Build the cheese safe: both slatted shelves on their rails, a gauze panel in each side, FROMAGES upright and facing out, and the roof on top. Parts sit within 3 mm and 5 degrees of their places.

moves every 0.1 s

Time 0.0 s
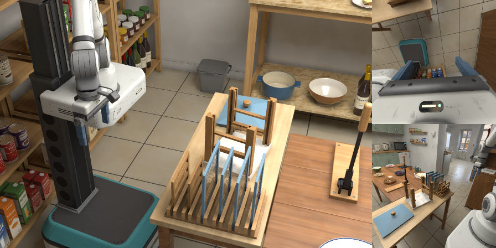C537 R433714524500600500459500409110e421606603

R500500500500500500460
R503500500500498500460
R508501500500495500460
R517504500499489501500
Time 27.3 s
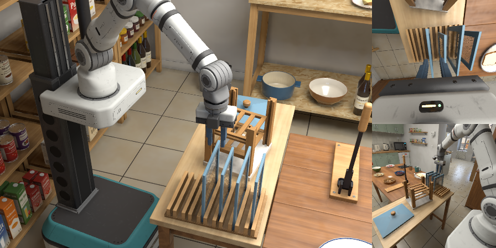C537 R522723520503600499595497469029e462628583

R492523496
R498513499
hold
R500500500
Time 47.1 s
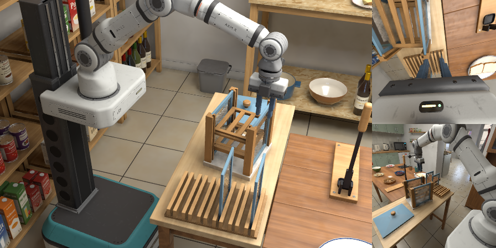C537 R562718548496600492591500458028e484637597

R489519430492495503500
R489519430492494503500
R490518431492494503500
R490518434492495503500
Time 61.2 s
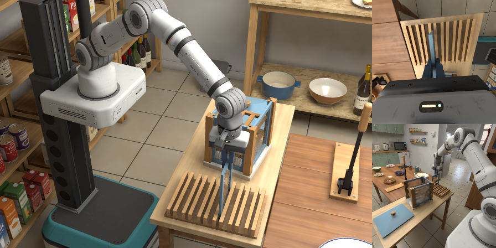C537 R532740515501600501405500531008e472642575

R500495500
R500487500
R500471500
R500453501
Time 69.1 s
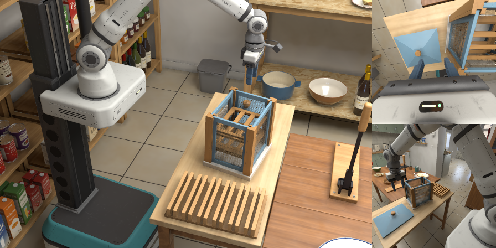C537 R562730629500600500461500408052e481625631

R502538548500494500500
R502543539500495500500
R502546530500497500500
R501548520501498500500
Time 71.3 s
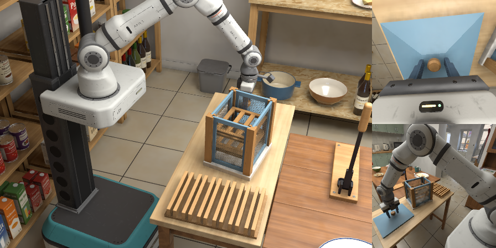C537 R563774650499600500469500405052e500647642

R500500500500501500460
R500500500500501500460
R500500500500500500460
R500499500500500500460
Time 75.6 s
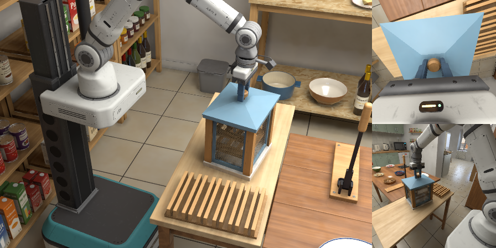C537 R549720582499600501453500412032e471620612

R500504500
R500504500
hold
hold
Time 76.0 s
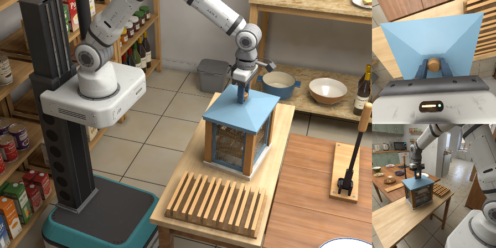C537 R549722582499600500453500412032e472621611

R499500501
hold
hold
hold
R500501500500501500520
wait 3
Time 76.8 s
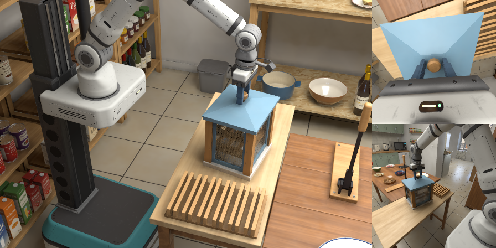C537 R549722583499600500452500412047e472621611

hold
hold
R500495500
R500487500500499500500
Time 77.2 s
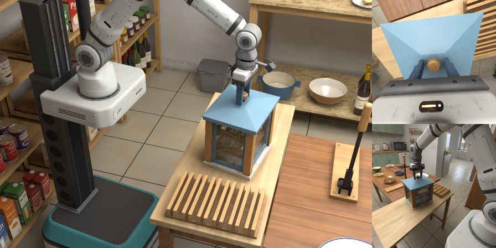C537 R549721583499600501452500412052e472621611

R499474501
R498462501
R491460504
R480467507
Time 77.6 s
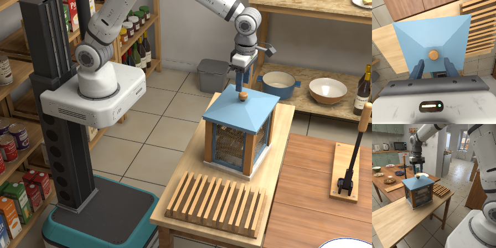C537 R547708583499600500453500412052e467617613

R467476512
R456481517
R457486517
R467490513
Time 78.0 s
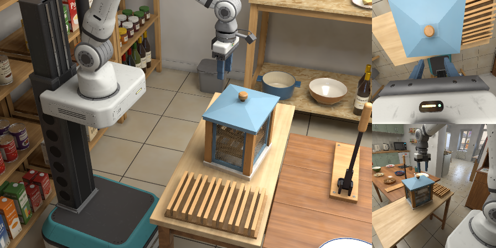C537 R531700590500600500453500412052e452609619

R482495507
hold
hold
R500500500
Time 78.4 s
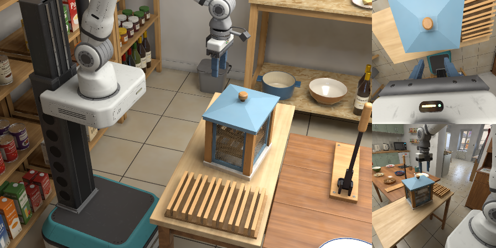C537 R528700591499600500453500412052e447607621

hold
hold
hold
hold
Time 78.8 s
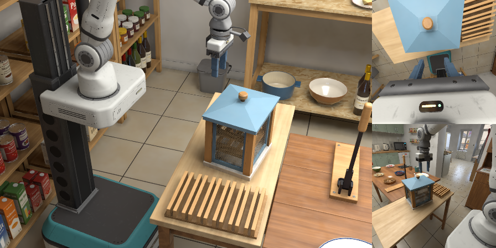C537 R528700591499600500453500412052e447607621

hold
hold
hold
hold
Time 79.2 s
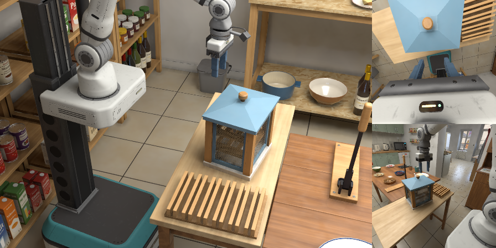C537 R528700591499600500453500412052e447607621

done
